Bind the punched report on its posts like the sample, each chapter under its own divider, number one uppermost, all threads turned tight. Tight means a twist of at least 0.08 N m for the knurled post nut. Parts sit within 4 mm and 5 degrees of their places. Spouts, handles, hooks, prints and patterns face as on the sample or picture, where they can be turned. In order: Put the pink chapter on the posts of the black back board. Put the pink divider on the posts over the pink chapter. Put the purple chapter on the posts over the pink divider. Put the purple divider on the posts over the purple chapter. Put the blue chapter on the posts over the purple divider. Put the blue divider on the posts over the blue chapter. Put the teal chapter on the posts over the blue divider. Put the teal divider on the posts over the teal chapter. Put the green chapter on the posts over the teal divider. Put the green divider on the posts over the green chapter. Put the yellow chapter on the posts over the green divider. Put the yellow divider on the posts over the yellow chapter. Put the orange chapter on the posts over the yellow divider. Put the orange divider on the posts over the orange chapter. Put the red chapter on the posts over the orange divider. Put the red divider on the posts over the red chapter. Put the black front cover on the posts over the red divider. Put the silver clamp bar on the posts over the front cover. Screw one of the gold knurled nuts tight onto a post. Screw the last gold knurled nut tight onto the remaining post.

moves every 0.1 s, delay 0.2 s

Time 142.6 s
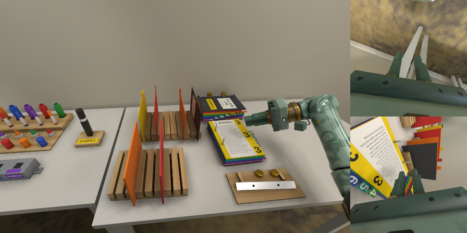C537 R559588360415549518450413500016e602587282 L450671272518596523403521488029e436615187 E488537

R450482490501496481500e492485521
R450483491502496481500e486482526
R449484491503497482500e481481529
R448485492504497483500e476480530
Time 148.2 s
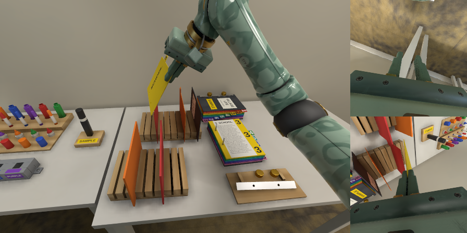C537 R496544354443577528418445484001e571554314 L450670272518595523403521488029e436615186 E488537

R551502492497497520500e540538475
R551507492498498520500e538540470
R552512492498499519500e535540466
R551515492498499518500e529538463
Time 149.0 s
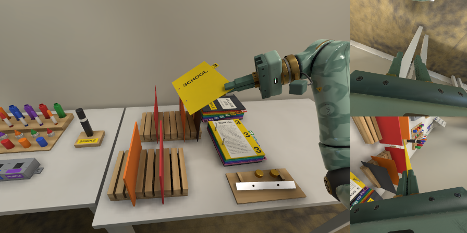C537 R538552348410538521458411484001e597584289 L450671272518595523403521488029e436615187 E488537

R543535495497503513500e504527465
R542537495497503511500e502523467
R540541495496504510500e500519470
R538543495496504508500e499516473
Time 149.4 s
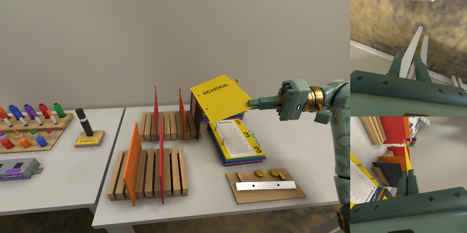C537 R556565345405522524475404489001e599595274 L450670272518595523403521488029e436615187 E488537

R535545495496505506500e498514476
R531545495495505505500e498511480
R525541496496504504500e499508484
R519534496497502502500e499505490
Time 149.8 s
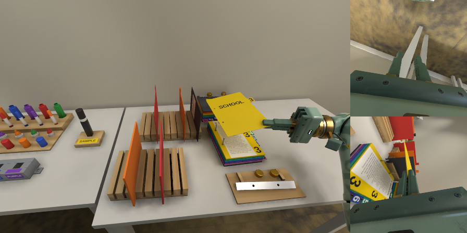C537 R571583343405513529485401496001e598601264 L450671272518595523403521488029e436615187 E488537

R511524497
R506513498
R502505499
hold
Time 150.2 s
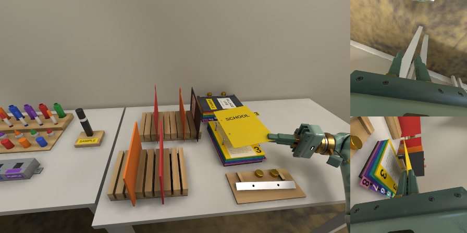C537 R576593342405512530487401498001e598603262 L450671272518595523403521488029e436615186 E488537

R500500500
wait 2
R496500499
R492500499
R490501498
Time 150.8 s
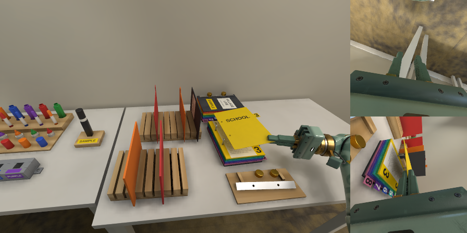C537 R576594342406513530486401499001e598603261 L450671272518595523403521488029e436615187 E488537

R490502498
R492503499
R495504500
R498504500
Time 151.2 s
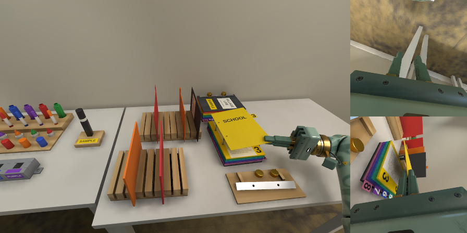C537 R572595342406513530486401499001e596605261 L450671272518595523403521488029e436615187 E488537

R499504499
R500505499
R500506500
R500506500
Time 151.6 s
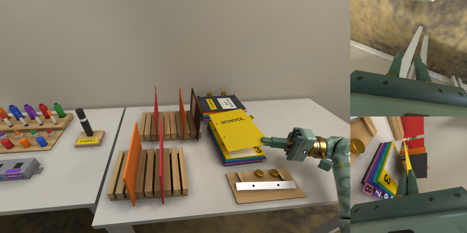C537 R571596342406513530486401499001e595605260 L450671272518595523403521488029e436615187 E488537

R500506500
R500504499
hold
hold
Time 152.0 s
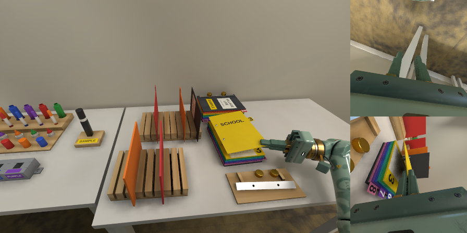C537 R572599342405513530486401499001e594606260 L450671272518595523403521488029e436615187 E488537

hold
R500501500499501500500
R500502500497501499512
R500503500497500499500
R500503500497500499514
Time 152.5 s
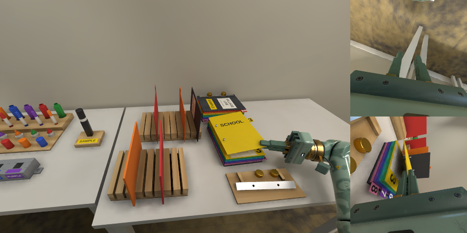C537 R572600342406513531486401500006e595606260 L450671272518595523403521488029e436615187 E488537

hold
R501500500499500499508
R506499498
R512499496e504497500
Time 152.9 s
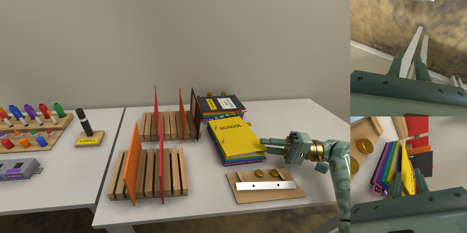C537 R572601342406515530485401503035e595605260 L450671272518595523403521488029e436615187 E488537

R519499493
R523498492
R522497491500499498500
R514494491499498496494
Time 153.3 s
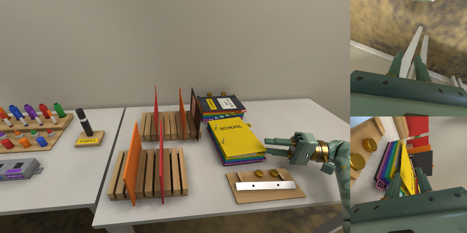C537 R577601340406516530484401504035e599603259 L450671272518595523403521488029e436615187 E488537

R498488491496496491500
R483484491495495487489
R471481492495494484500e511490502
R464481493495493483484e510489508
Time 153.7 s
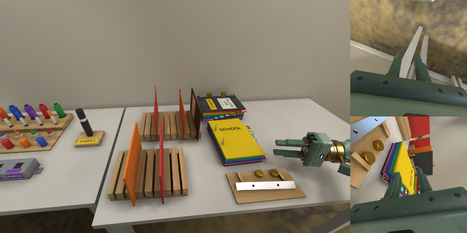C537 R580597336407525526476403506035e605599257 L449671272518596523403521488029e436615187 E488537

R459481494495493483500e510486514
R456481495496493483495e509483519
R453482496498493483500e507480525
R451483496500493483500e504478531
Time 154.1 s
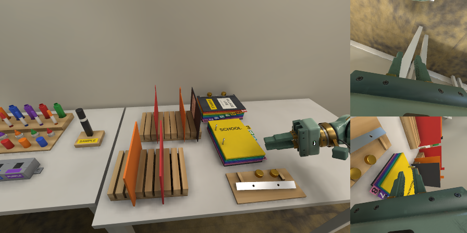C537 R565590334414549515452413510017e609593262 L450671272518596523403521488029e436615187 E488537

R450484497501493484500e499478536
R450484497502494484500e492478541
R450485498503495484500e485478544
R449486498504495485500e477479546
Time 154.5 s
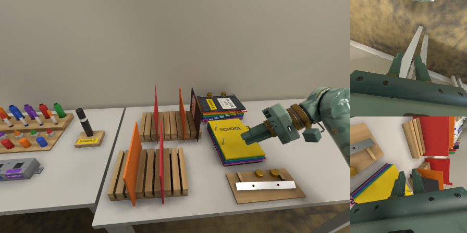C537 R545583332428569506432427504017e609584276 L450671272518596523403521488029e436615187 E488537

R448488499505496485500e469480546
R447489499506497486500e462479545
R447489499507497486500e457478542
R447490499508498486500e453476539
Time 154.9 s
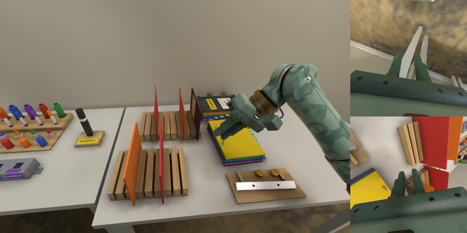C537 R524578332445583506417445496017e598575295 L450670272518596523403521488029e436615186 E488537

R447492498509499486500e449474535
R447493497510500486500e446473530
R446494497510501486500e443471525
R446496496511502486500e440469520
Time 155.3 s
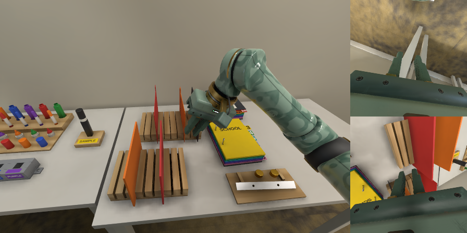C537 R502576331463592514407464489017e578565310 L450671272518596523403521488029e436615187 E488537

R447498495512503486500e439468514
R449499493512505487500e439467507
R454499491511505489500e444464501
R460500491510505490500e451467496
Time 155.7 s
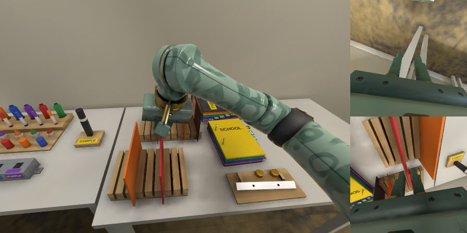C537 R481575329483594529402486489017e553552316 L450670272518596523403521488029e436615186 E488537

R472501493507503493500
R482501495505502497500
hold
hold
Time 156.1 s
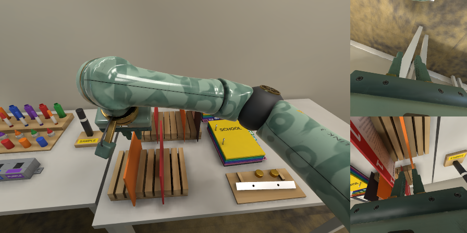C537 R467576327497591541400500494017e538542315 L450671273518595523403521488029e437615187 E488537

hold
R499505501500500498500
R500512502500500497500
R500517504500500497500
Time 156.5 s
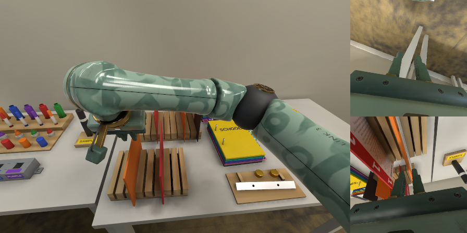C537 R465576326497591542400499495017e536542314 L450671272518595523403521488029e436615187 E488537

R501519506500499498500
R501518507
R501515506
R500511505
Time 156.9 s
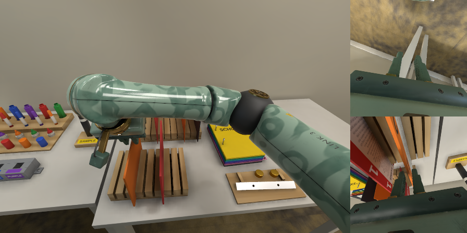C537 R466583328501591542400504494017e536548314 L450671272518595523403521488029e436615187 E488537

R500507503e499511499
R500504501
hold
R500499500
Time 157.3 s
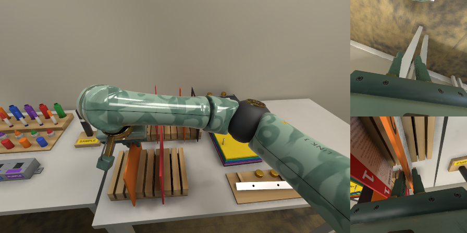C537 R466587330501591542400504494017e536552313 L450670272518596523403521488029e436615187 E488537

R500499500500500500483
hold
hold
hold
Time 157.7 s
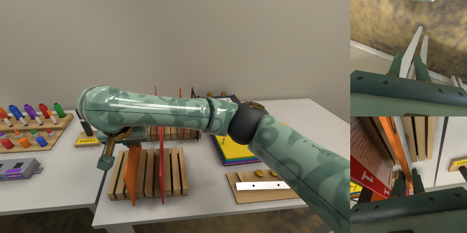C537 R465587330500591542400503494005e536552313 L450670272518595523403521488029e436615186 E488537

hold
hold
hold
R501496499
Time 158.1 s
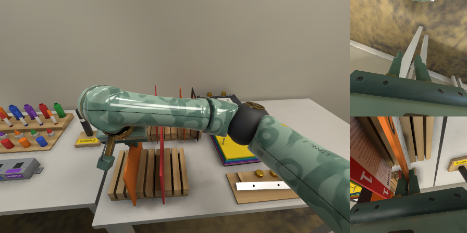C537 R465587330500591542400502494005e536552313 L450670272518595523403521488029e436615186 E488537

R501491499
R501481500
R502471500500500500500
R505461501499499504500
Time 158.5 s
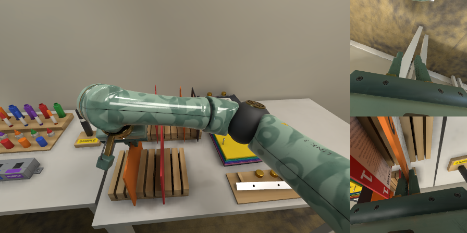C537 R465585330500591542400503494005e536549314 L450670272518595523403521488029e436615186 E488537

R509455503498497507500e516481504
R517453506497495512500e529490506
R524455509496494515500e539498506
R532459511495494517500e545506505
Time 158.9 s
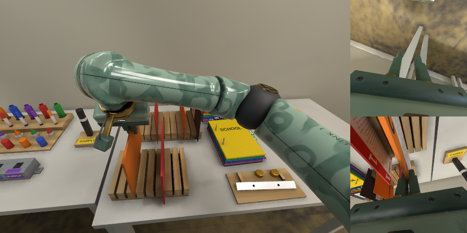C537 R468569331492591540401495491005e543542316 L450671272518595523403521488029e436615187 E488537

R536463513495494517500e546513501
R540470514495494518500e547519498
R542476515494495518500e545523495
R544484517494495518500
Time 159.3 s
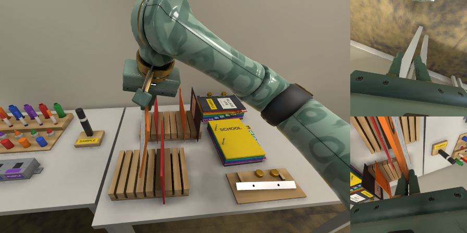C537 R481553336466588532406470483005e562546316 L450671272518595523403521488029e436615186 E488537

R545489518495495518500
R546495517495496518500e536533484
R546500517495497518500e531535481
R546505517495497519500e527535479
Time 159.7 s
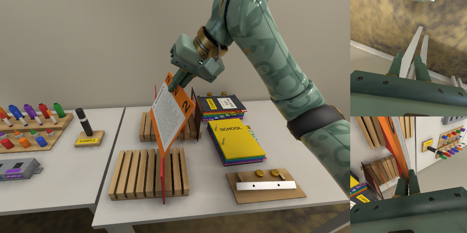C537 R500546343442578522419445480005e579558311 L450670272518595523403521488029e436615186 E488537

R546509518495498519500e524534478
R546513518495499519500e519532478
R545517518495500519500e515530478
R544521518495502518500e511529478
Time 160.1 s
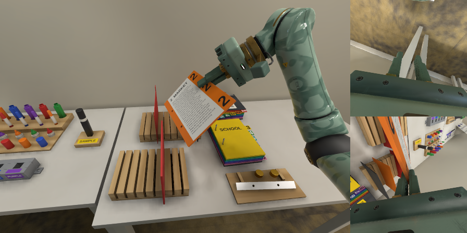C537 R519548350422560515438424481005e589572302 L450671272518595523403521488029e436615186 E488537

R543524518495503518500e507527479
R542526517496504518500e503525480
R541529517496505518500e500522482
R540532517496507517500e498520484
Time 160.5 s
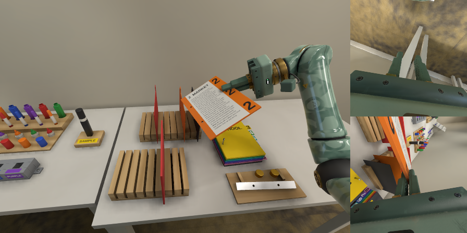C537 R538557357409538514460409488005e593583293 L450670272518595523403521488029e436615186 E488537

R538534516496508516500e497518486
R537537516496509514500e496516489
R535539515496509513500e495512492
R532541513497507509500e497505497
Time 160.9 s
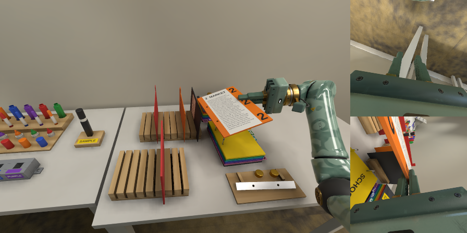C537 R555570364404516522482402495005e592591287 L450671272518595523403521488029e436615186 E488537

R529542511498505506500e500498502
R524538508e502492507
R518532505
R510522503
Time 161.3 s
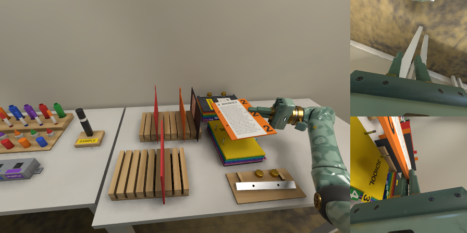C537 R570587369405505531494400498005e592591287 L450671272518595523403521488029e436615186 E488537

R505513501
R501505500
hold
hold
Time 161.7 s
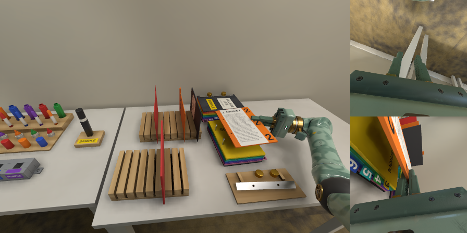C537 R574595370405506531494400499005e593588289 L450671272518595523403521488029e436615186 E488537

hold
R495499499
R490500498
R486501497500499501500
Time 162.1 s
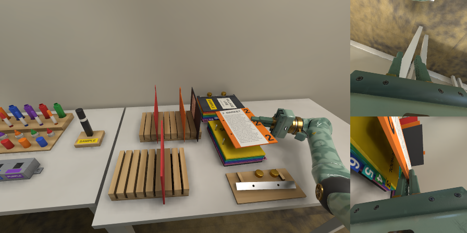C537 R573595370405506531493400499005e592588289 L450671272518596523403521488029e436615186 E488537

R486502497
R489503497500499500500
R493503498
R497503499
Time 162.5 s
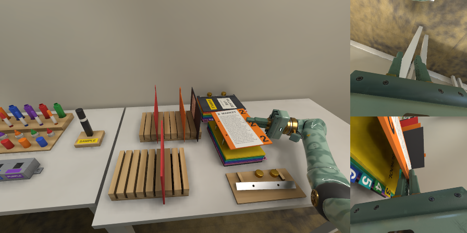C537 R568597369405506530494400499005e590592287 L450671272518596523403521488029e436615186 E488537

R499504500
R500505500
R500505500
R500506499
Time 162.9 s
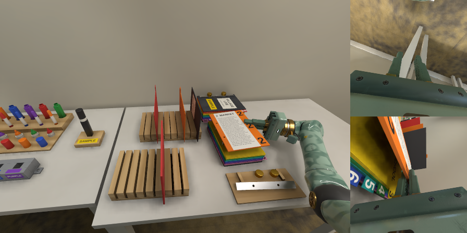C537 R567599369405506530494400499005e589592287 L450671272518595523403521488029e436615186 E488537

R500506499
R500504499
R500501500
hold
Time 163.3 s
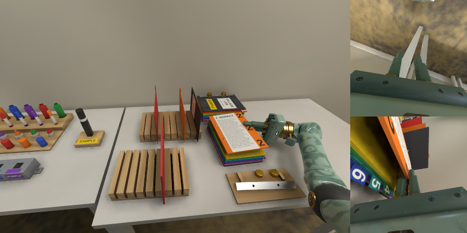C537 R567601369405506530494400499005e589592287 L450671272518595523403521488029e436615186 E488537

hold
R500501500500500498500
R500503500500500496510
R500504500500500495507
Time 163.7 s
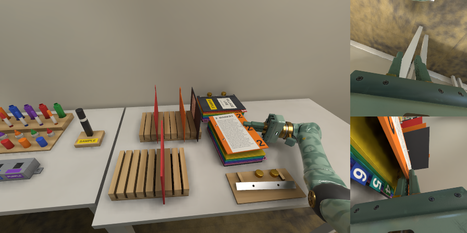C537 R567601369405507529492400499005e589592288 L450671272518595523403521488029e436615186 E488537

R500504499500500496500
R500502499
R501501499500500499500
R504499499
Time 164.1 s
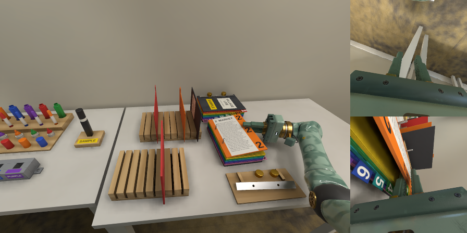C537 R567603369405512529487401499012e589592287 L450671272518595523403521488029e436615186 E488537

R509499497
R516498495
R520498493500500498500
R517494492500500495500
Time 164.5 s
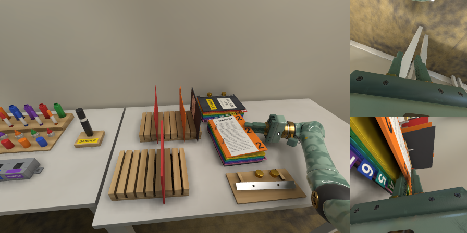C537 R571603368405513529487401499012e591591287 L450671272518595523403521488029e436615186 E488537

R510491492500500491503
R499487493500500486500
R489484493499500483500e504506490
R481483493500500482500
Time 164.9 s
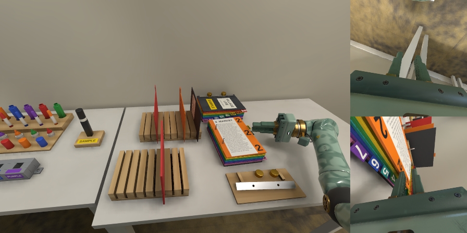C537 R575600365408524530474403499015e596591283 L450671272518596523403521488029e436615187 E488537

R478482493500499481500
R476482492501499481500
R475481492501499482500
R473482492501498482500e504493505
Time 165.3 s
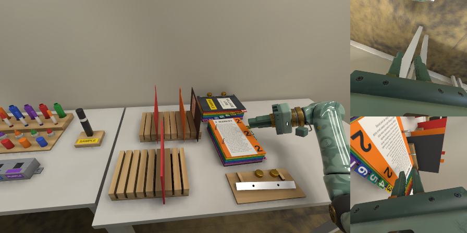C537 R566593363418549529449414499015e598592281 L450671272518596523403521488029e436615187 E488537

R473481493502498482500e503489510
R471482493502498481500e502487512
R469482492503499481500e501483516
R467482493503499482500e498481519
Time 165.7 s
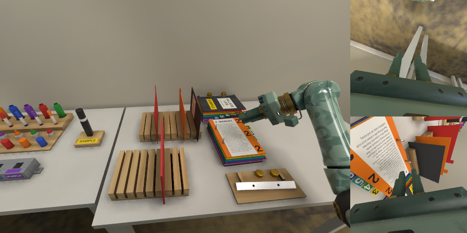C537 R555585360433568529428431496015e599588284 L450670272518596523403521488029e436615186 E488537

R465483494503498482500e494478523
R464484495503498482500e488476526
R462485495503499482500e483476528
R460486496504500482500e477474530
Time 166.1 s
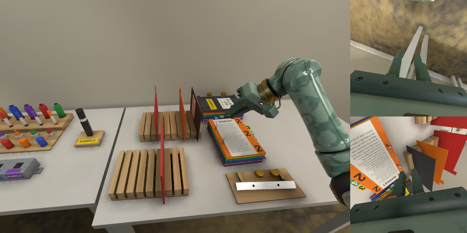C537 R540579357453583531412453493015e597579293 L450671272518596523403521488029e436615187 E488537

R458488497504500482500e471473530
R456491499504500482500e465473529
R456494501505501483500e460473527
R458497503505502484500e460473522
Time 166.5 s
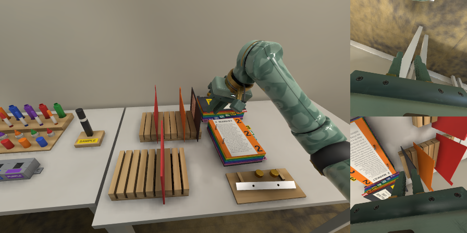C537 R523574357476590536403478491015e585568306 L450671272518596523403521488029e436615187 E488537

R463498504504502486500e464471518
R473499503503502490500e474479511
R484501502502501494500
R493501501
